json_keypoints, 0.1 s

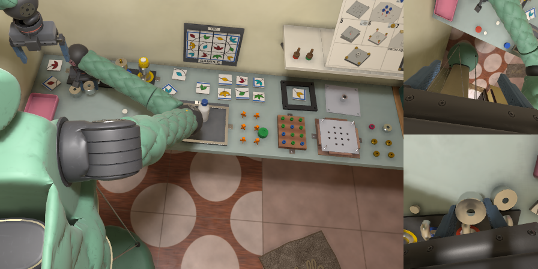R 681 -55 873, 1 0 -100, 2 100 0, 50. L 443 -37 1347, 0 0 -100, 0 -100 0, 110. Camera -303 -366 2200, 47 -10 -88, -11 -99 6
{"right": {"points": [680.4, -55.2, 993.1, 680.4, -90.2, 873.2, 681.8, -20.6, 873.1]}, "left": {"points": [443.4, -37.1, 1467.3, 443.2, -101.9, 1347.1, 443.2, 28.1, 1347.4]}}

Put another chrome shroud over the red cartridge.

{"right": {"points": [710.2, -64.1, 1037.6, 708.5, -95.9, 917.6, 712.6, -32.3, 917.6]}, "left": {"points": [443.4, -37.1, 1467.1, 443.1, -101.7, 1346.9, 443.2, 28.3, 1347.4]}}
